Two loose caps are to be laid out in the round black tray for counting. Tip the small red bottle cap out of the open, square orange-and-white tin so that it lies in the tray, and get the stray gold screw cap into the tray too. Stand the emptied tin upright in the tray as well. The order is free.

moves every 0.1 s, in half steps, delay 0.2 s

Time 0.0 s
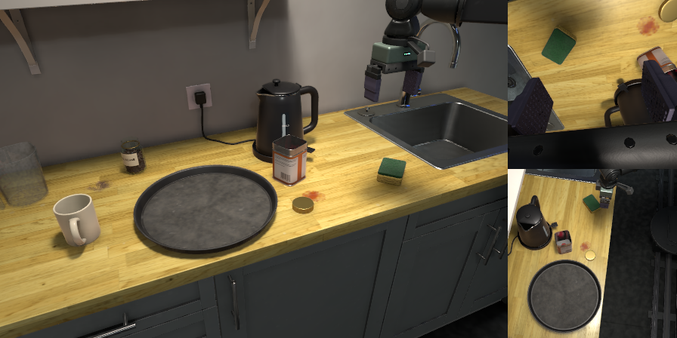C531 R578572443500600500406500465094e599523429

hold
B500503500
B500511500
B500522500
B499533500
B499542501
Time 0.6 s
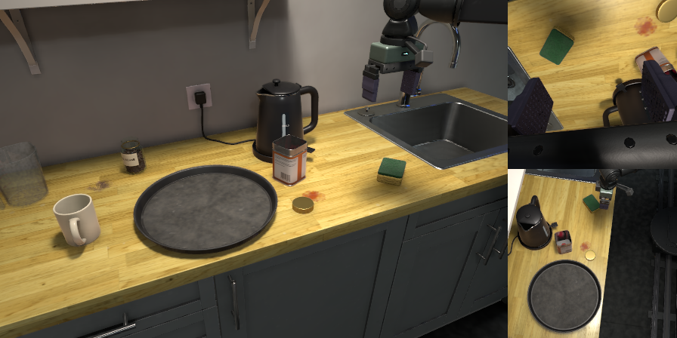C531 R576572442500600500406500465094e597523428

B500550501
B499557501
B498562500
B499564500
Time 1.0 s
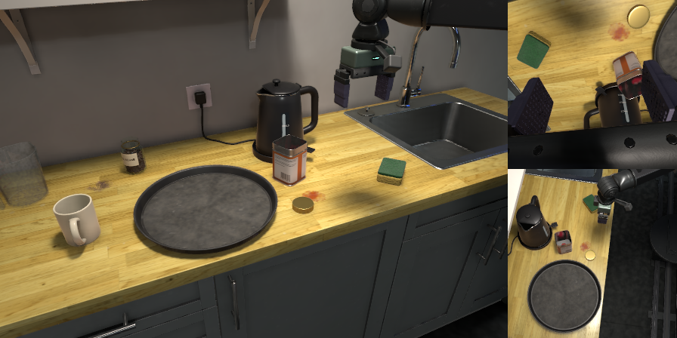C531 R557572435500600500406500465094e581523422

B500566501
B499565501
B499563501
B500558501
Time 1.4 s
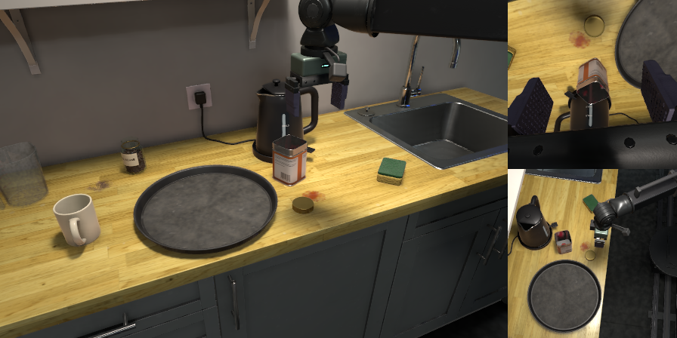C531 R530572424500600500407500465094e554523411

B499553500
B499545500
B500536500
B500527500
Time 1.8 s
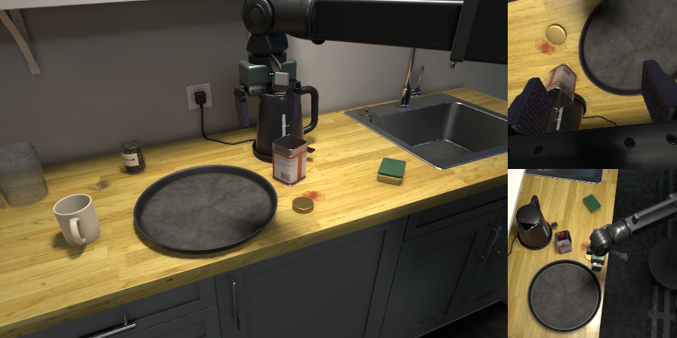C531 R506572414500600500407500464094e529523401

B500516500
hold
hold
hold
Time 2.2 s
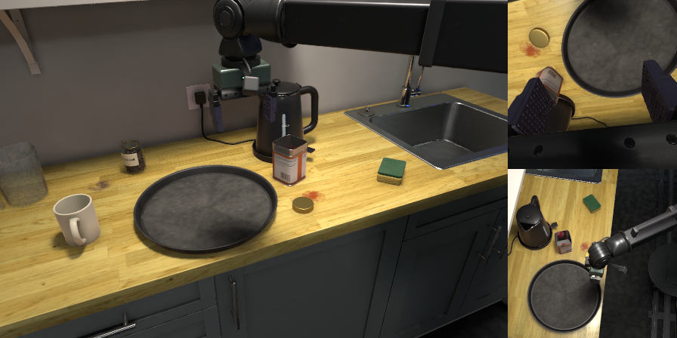C531 R496572410500600500407500464094e518523397

hold
hold
hold
hold
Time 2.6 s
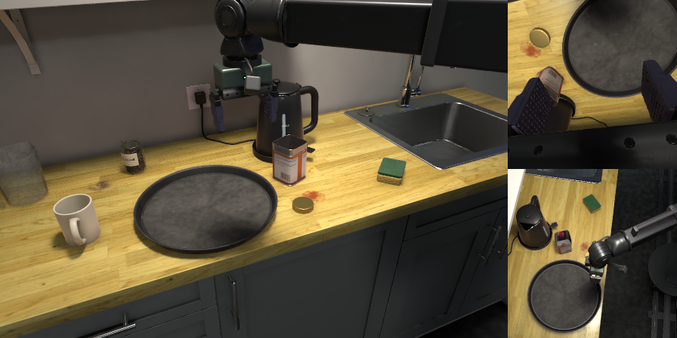C531 R497572411500600500407500464094e518523397

R500500500500502500500
R505500504502512504500
R512500507504524508500
R523498513506542515500
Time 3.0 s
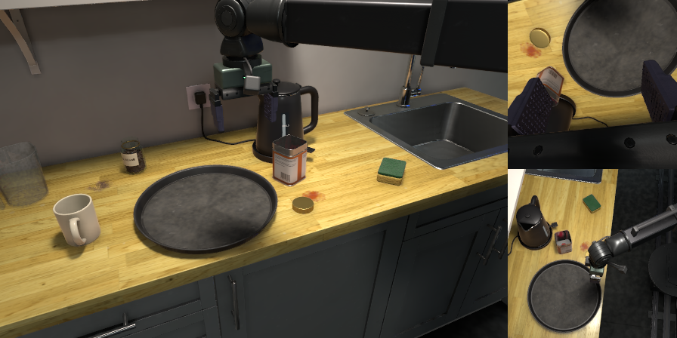C531 R497572411500600500406500466094e518523397

R528496519510558523500
R534494521508570529500
R540490523505576534500
R541486526502578537500
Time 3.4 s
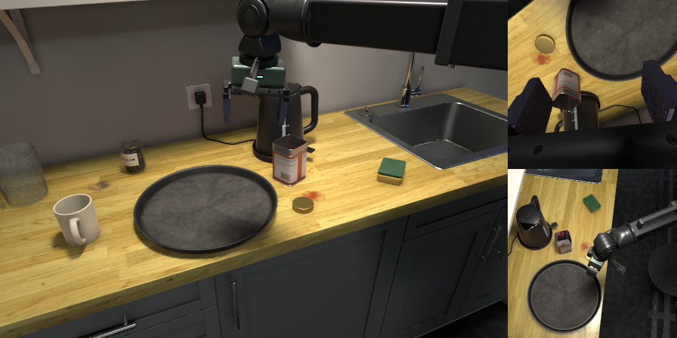C531 R502571414487599508401487501094e527523396

R539482525497578540500
R540480523493576542500
R542476524491574546500
R540474523487572548500
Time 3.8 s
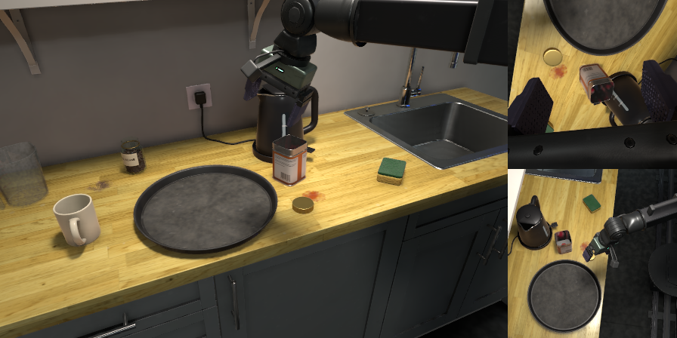C531 R511568419468592521426462556094e544523394

R539470525483570550500
R539468525480566553500
R542464524476562555500
R542462524472560557500
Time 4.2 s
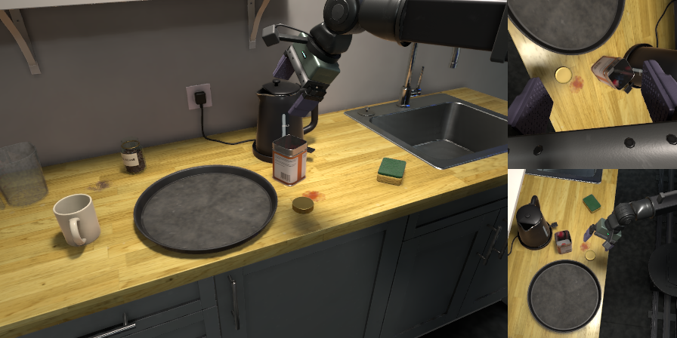C531 R520562425450580533484454587094e560523392

R540462523471556558500
R535464519472546554500
R530468517476536545500
R519476512483524532500
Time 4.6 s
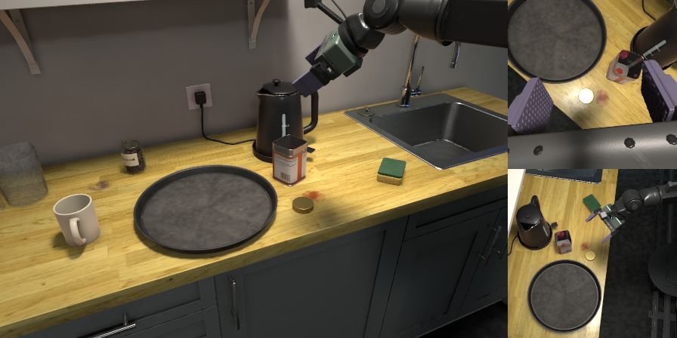C531 R529554430436564543539479590094e575523390

R511486506490514520500
R505494504
hold
R500500500500500500500
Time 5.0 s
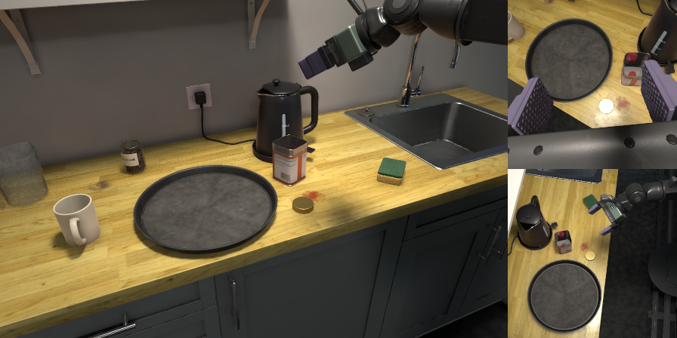C531 R533550432430555547556500583094e582523390

hold
hold
R500504500
R500512500e499512502
R500520500e499520502
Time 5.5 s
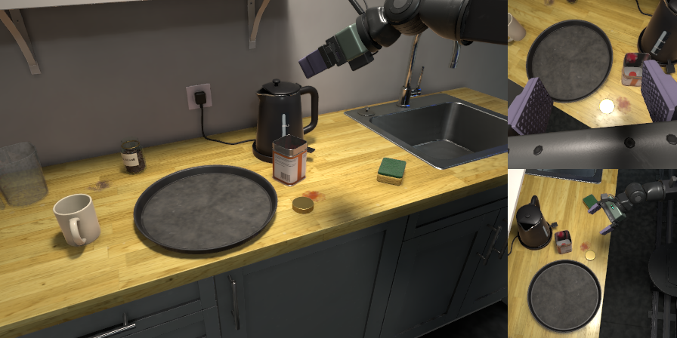C531 R533550432430554547556500583094e582523390

R499528502e499528502
R499536502e499536502
R500542500e500540500
R501548498e499542502
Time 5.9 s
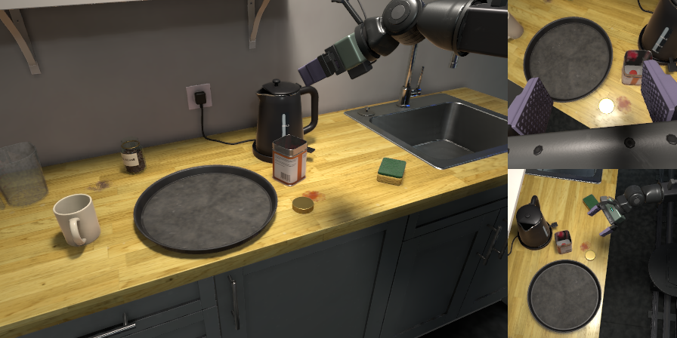C531 R533555433430554547556500583094e582527390

R500556500e496544502
R500556500e496544502
R500554500e499542502
R500550500e500542500
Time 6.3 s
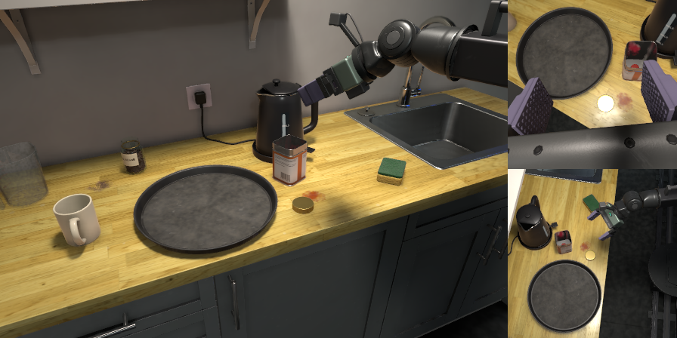C531 R533565432431556546556500583094e582537390

R500548500e500542500
R500552500e499544502
R500552500e499542502
R500550500e499542502
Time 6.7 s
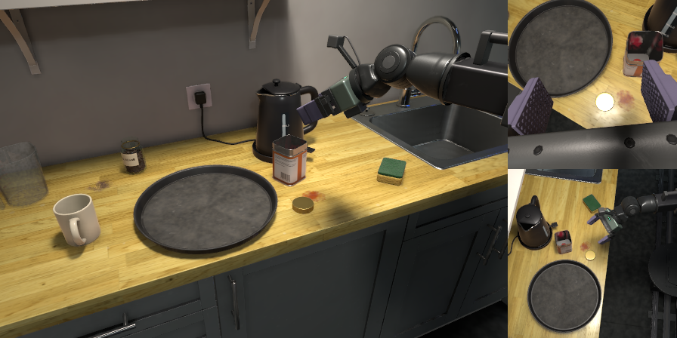C531 R533575432431556546556500583094e582547390

R500550500e500542500
R500552500e499544502
R500552500e499544502
R500552500e499544502
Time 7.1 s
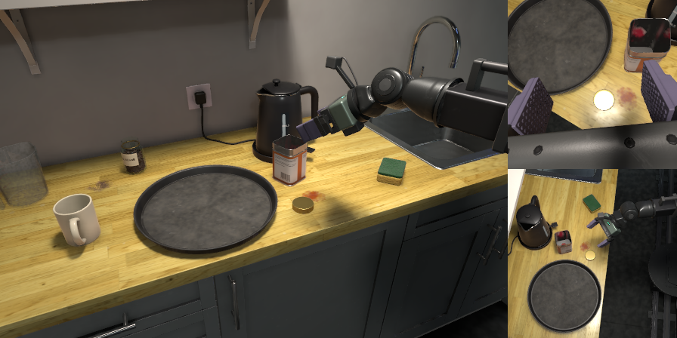C531 R533585432431556546556500583094e582557390

R500552500e499544502
R500552500e499544502
R500550500e500542500
R500550500e500544500
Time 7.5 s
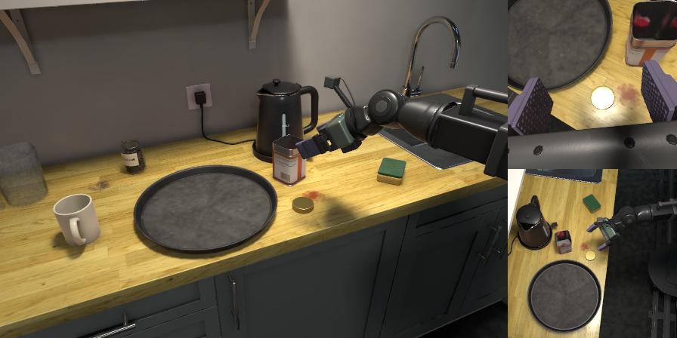C531 R533595432431556546556500583094e582567390

R500548500e500542500
R500550500e500542500
R500550500e499544502
R500550500e499542502
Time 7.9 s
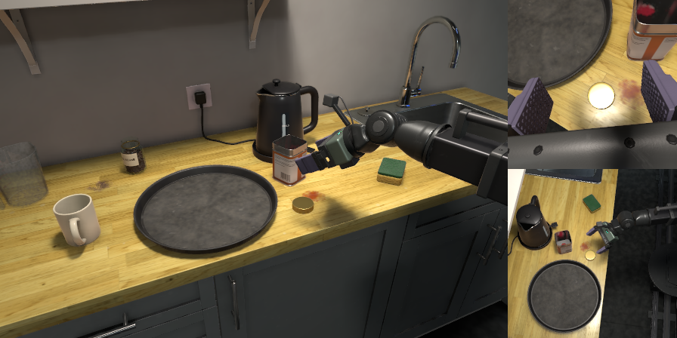C531 R533605432431556546556500583094e582577390

R500550500e499544502
R500552500e499544502
R500550500e499544502
R500548500e500544500
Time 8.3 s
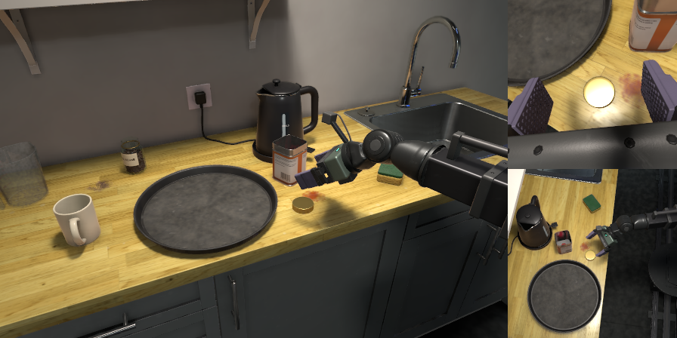C531 R533615432431556546556500583094e582587390

R500544500e501544498
R500536500e503540500
R500526500e503528500
R500514500e500516500
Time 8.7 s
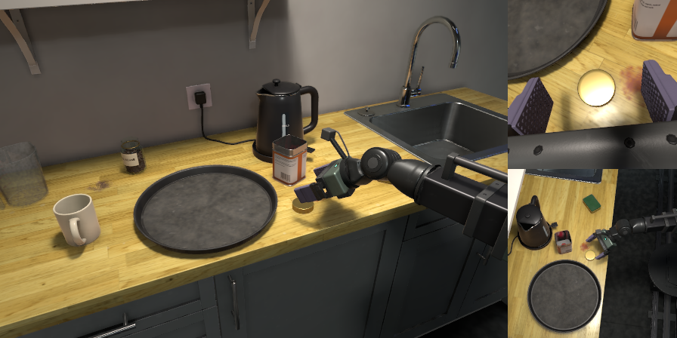C531 R533625432431555547556500583094e582597390

R500506500
hold
hold
hold
R493512502496500495494
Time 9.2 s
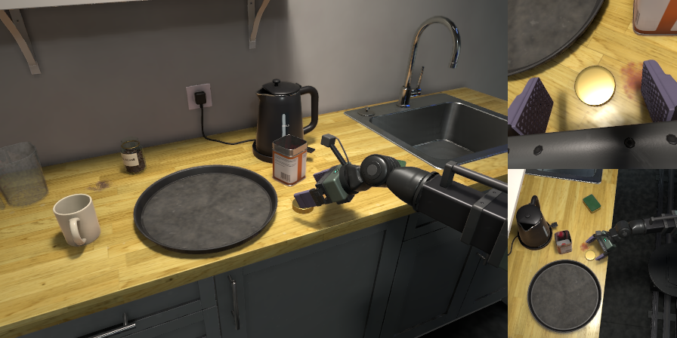C531 R533627432431555547556500583094e582601390

R488522506491500488500
R483532510487500480500
R483534510485500476500
R483530510486500479494
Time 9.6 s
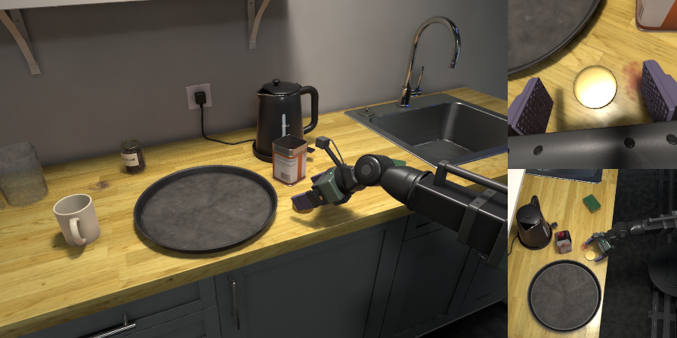C531 R531632434435563543556500583088e578601393

R488522506489500484500
R492514504493500490494
R496508502495500494500
R499504502497500498494
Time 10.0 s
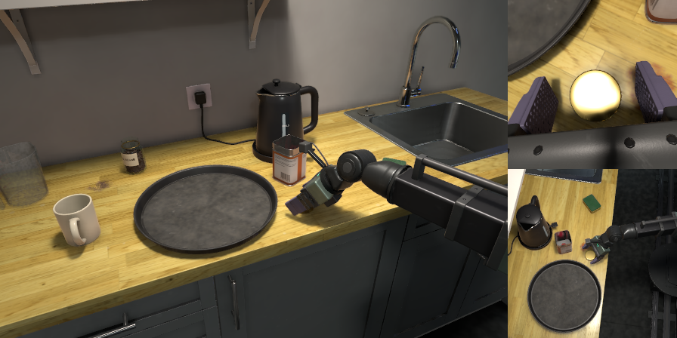C531 R528636435443573538556500583076e572601397

hold
R500500500500500500494
hold
R500500500500500500494
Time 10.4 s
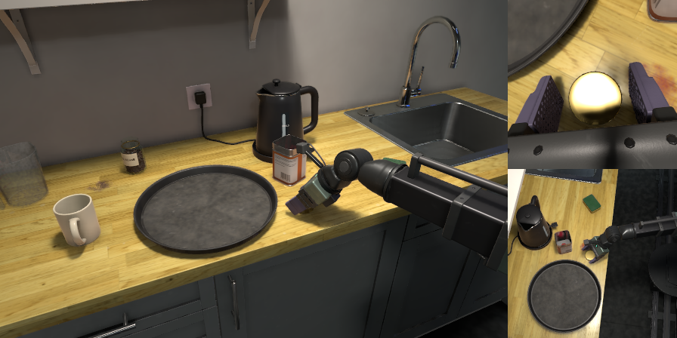C531 R528637435445575537556500583064e571601398

hold
R500500500500500500494
hold
R500500500500500500494
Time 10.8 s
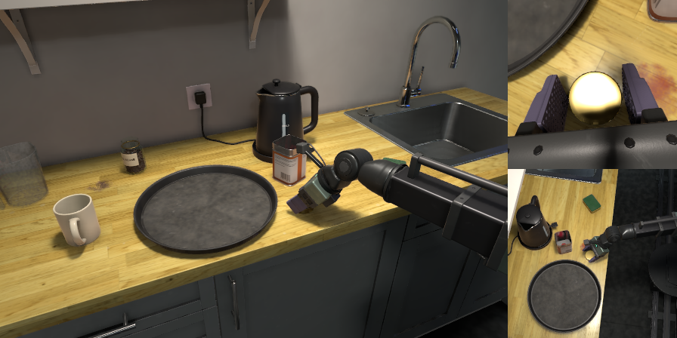C531 R528637435445575537556500583053e571601398

hold
hold
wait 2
R497490500505500506500
R494478501511500516500
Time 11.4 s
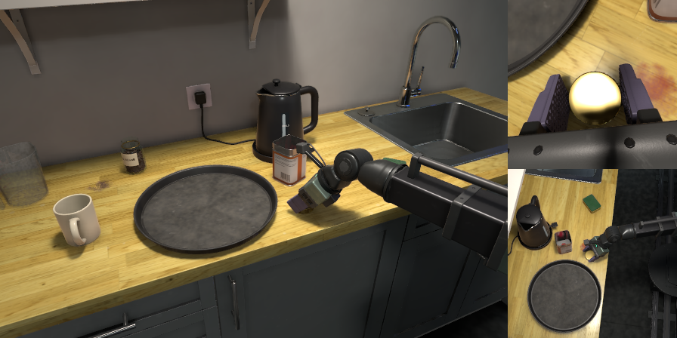C531 R528637435445575537556500583053e571601398

R490466500516498522500
R478456499519498527500
R455454493518496529500
R431456488516492525500
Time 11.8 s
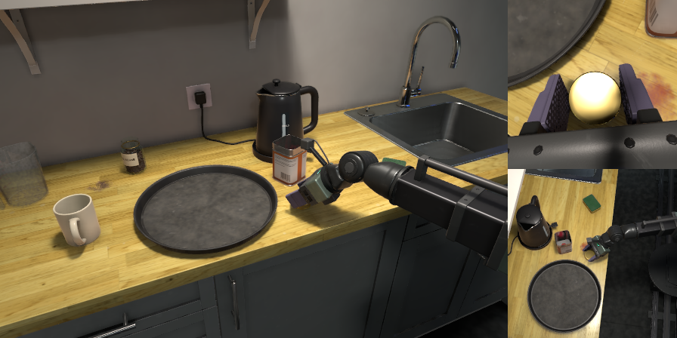C531 R526632435436564543555500583053e573601396

R409472484511488516500
R395488480504488508500
R389496478500488503500
R390500477500486500500
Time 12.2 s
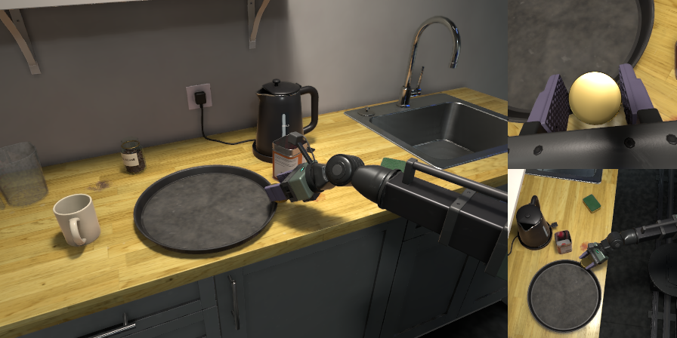C531 R510625432425549544550500587053e566601393

R393506476498486496500
R397514477496488492500
R422528481492490481500
R451542488488492473500
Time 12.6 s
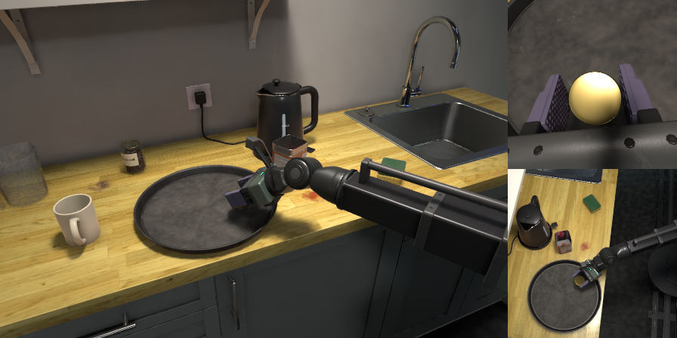C531 R486626427422551536541500591053e546601394

R479540494488496473500
R492532497490500477500
R500522497494500485500
R500512500497500490500
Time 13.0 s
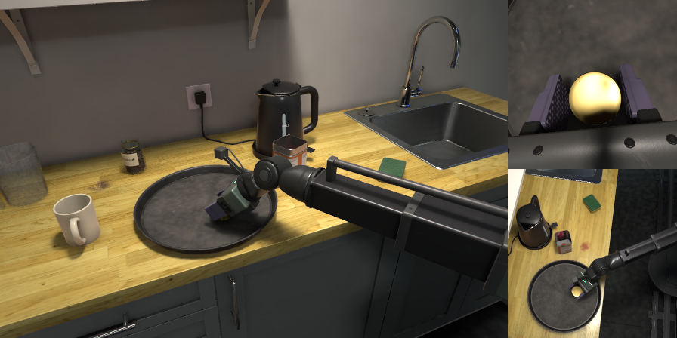C531 R476633425431566528537500593053e531601396

R500506500498500496500
hold
hold
hold
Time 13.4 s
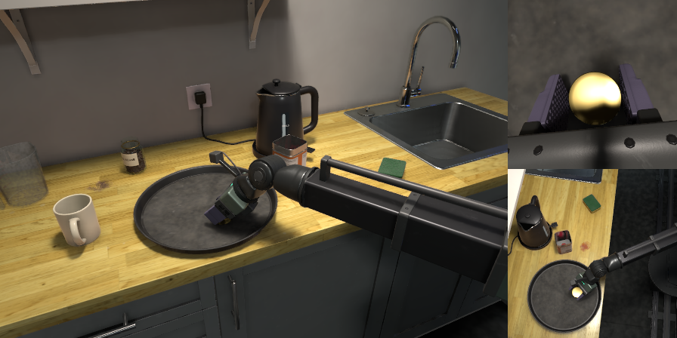C531 R476636425435571526537500593053e528601397

hold
hold
hold
hold
R500500500500500500514
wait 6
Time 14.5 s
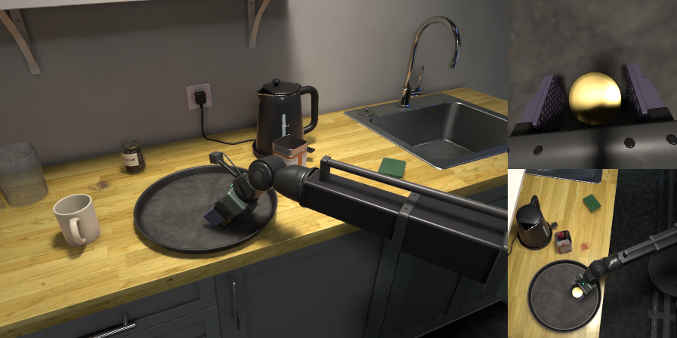C531 R476636425435571526537500593067e528601397

hold
R500496500
R500486500e500486500
R500472500e500472500
R500466500e500468500
R500476500e500476500
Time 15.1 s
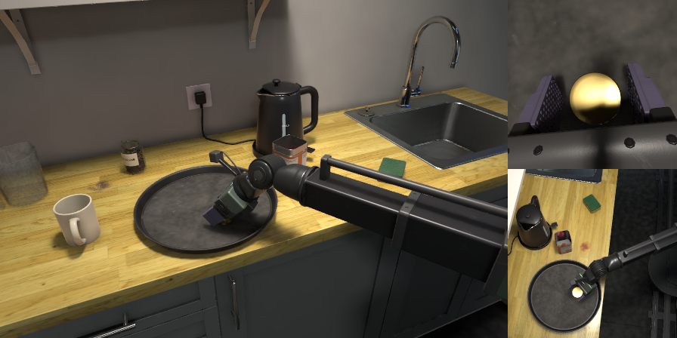C531 R476635425435571526537500593067e528600397

hold
hold
R511492508502502507527
R526480515506506515500
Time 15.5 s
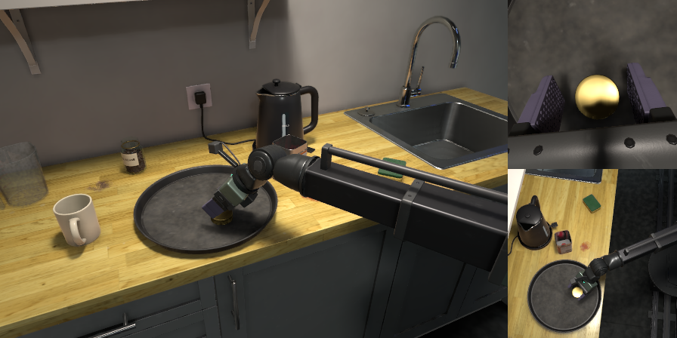C531 R476630425435571526537500593067e528595397

R549472522508510519500
R567470528510512520500
R584476528508516516500
R593486526506518509500
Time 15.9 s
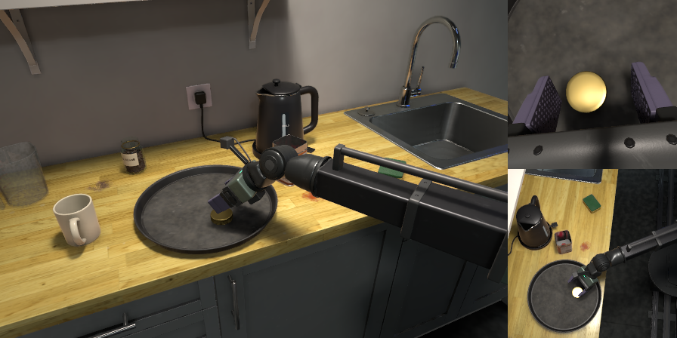C531 R482626428430564532541500591081e536595397

R596490523504516505500
R596492525502516504500
R595494530502518504500
R591494536503518502500
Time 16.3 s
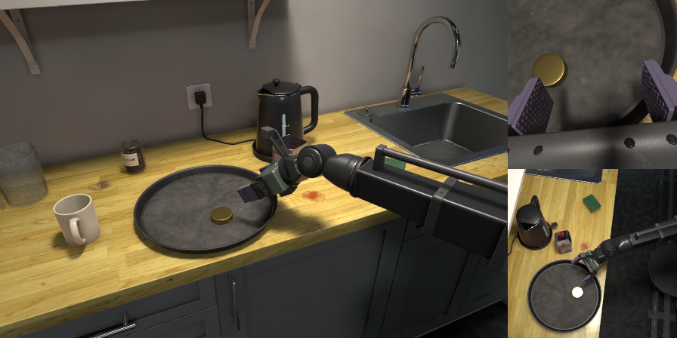C531 R502622434429556543552500586094e555595395

R588492547503518502500
R582492557503518502500
R569494568503516502500
R555496570503516502500
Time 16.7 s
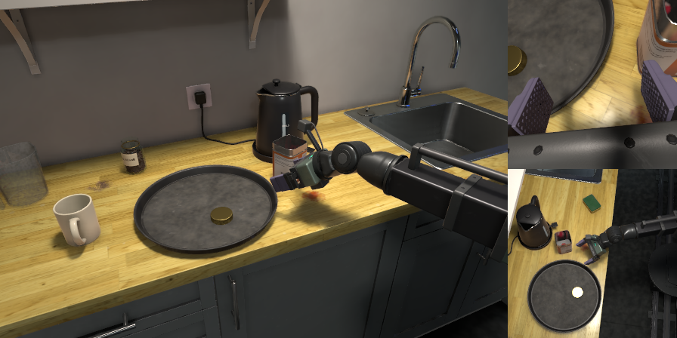C531 R522621442434553553563500578094e571595397

R536496558503512502500
R521498541502508501500
R509500522
hold
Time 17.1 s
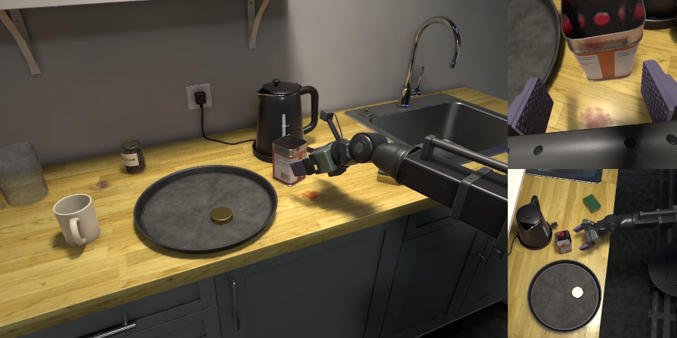C531 R535619456439550561571500571094e579595405

hold
hold
R489508512498500496500
R476514525495500494500
